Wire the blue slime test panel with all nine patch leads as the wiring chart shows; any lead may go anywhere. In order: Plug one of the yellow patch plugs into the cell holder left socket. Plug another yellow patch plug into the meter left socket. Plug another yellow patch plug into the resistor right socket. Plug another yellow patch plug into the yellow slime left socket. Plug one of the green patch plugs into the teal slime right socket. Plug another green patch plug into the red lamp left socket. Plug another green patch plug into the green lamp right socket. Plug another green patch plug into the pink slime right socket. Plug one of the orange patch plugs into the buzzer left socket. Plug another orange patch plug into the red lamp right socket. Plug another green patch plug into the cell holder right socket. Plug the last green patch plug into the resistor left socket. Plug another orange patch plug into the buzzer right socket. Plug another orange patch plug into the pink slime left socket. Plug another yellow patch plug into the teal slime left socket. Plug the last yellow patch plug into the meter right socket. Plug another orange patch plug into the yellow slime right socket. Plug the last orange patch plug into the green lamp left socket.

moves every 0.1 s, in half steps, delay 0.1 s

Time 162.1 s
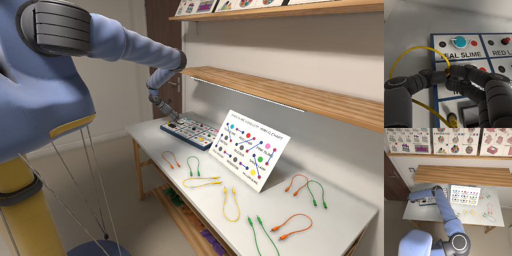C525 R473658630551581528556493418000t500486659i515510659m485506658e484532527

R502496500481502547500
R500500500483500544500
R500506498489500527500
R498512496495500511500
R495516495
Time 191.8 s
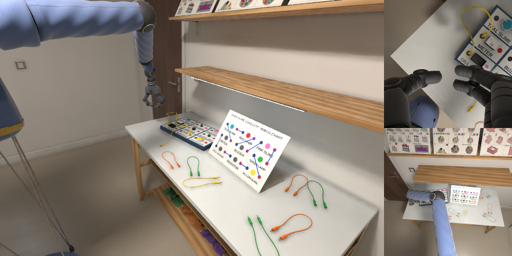C525 R439625600502598520597503475021t500477659i515521660m485521660e454486486

R536526379487530506500
R536526379487530506500
R538526379487530506500
R539528385486530504500
R535534389486528504500
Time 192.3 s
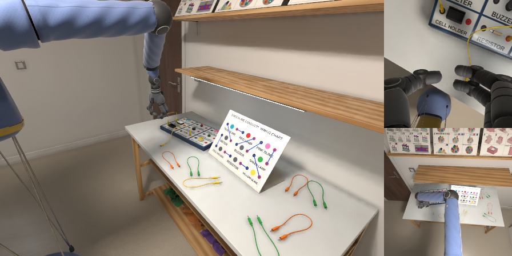C525 R450632568501600510586504449021t500477659i515521660m485521660e470488467

R529542404488524503500
R525550420490518501500e524530467
R519558437494514501500e519544474
R512562452494510501500
R511560460496508500500e514568480
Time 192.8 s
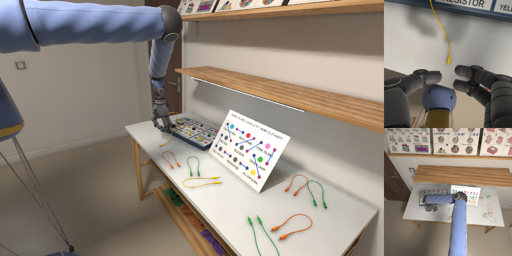C525 R457646545500600502575502434021t500477659i515521660m485521660e477497457

R506552469498506498500e510562483
R505536475498504498500
R502518486
R499508492500502500500
hold
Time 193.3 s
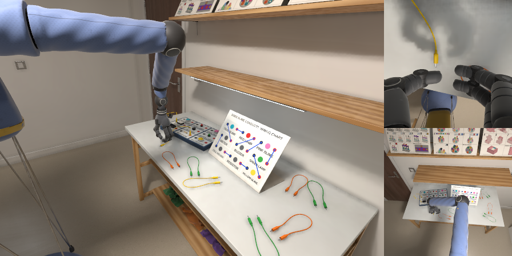C525 R459657539500600500572500431021t500477659i515521660m485521660e479505454

hold
hold
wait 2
R496496502
hold
hold
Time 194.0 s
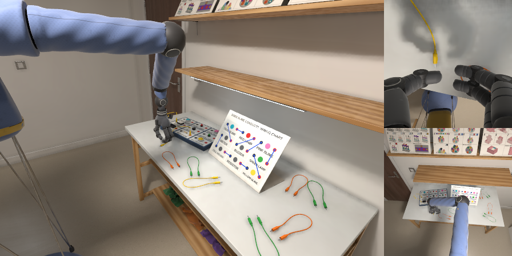C525 R459657539500600500572500430021t500477659i515521660m485521660e479506454

hold
R495508511
R493520525500498500500
R488534538
R487542544500498498500
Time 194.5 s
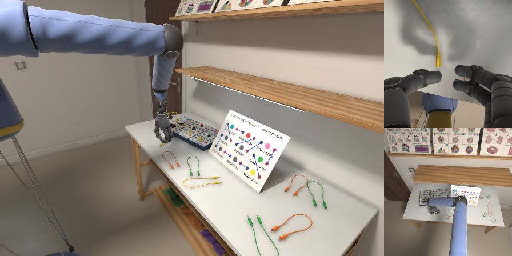C525 R458662544500600500572500431021t500477659i515521660m485521660e476509459

R488544536
R493536523
R497528506
R498520500
R500514498
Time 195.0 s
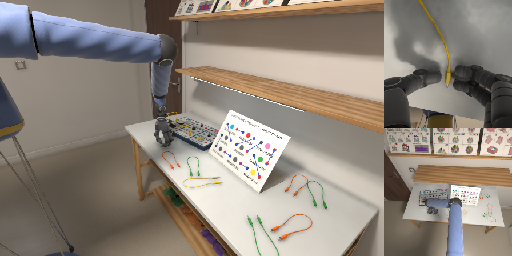C525 R457671550500600499573499431021t500477659i515521660m485521660e471516465

R498508498
hold
hold
R496498498506500497500
R496494497509500493500e514510478
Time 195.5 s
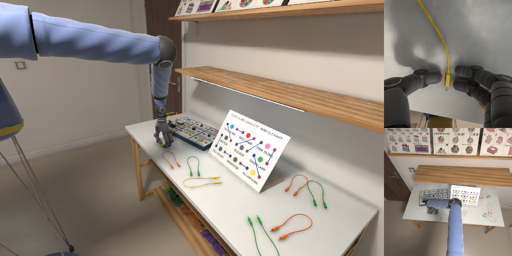C525 R457672550501600500573500431021t500478658i515521660m485521660e471518465

R498496496e510520481
Re505524487
R498498500
hold
hold
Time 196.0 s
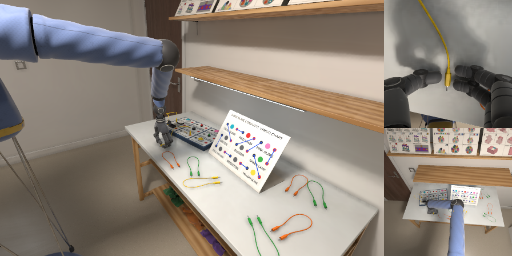C525 R457672550503600504573500431021t500478659i515521660m485521659e473520461

hold
Rm500501501
Rt500507500i500495500m500496501
R498500498t500506500
Ri500495500m500496501
Rt500503500i500495500m500496501
Rt500503500i500495500m500496501
